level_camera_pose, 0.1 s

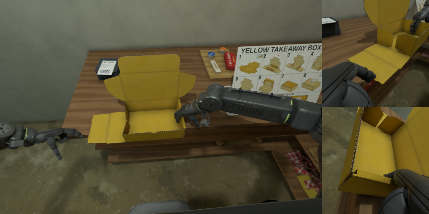R 115 569 339, 18 98 -7, -88 19 43, 81, tips 12 -11 103, 19 81 106, 6 90 105, -9 34 56, -18 33 50. L -348 562 228, 55 76 -35, -43 -10 -90, 81, tips 12 11 103, 20 -89 104, 5 -90 105, -8 -33 56, -17 -32 51. Base. Head -5 53. Camera 1419, 0 80 60, 100 0 0
R529642335518598493412519543081t500500500i500500500m500500500r500500500l500500500 L413641307555576465457490410081t500500500i500500500m500500500r500500500l500500500 B500500500 E500500

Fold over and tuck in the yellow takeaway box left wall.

R529646333522597490412524541080t500501500m498493502r499501502l501500500 L413641307555576465457490410080m500499500
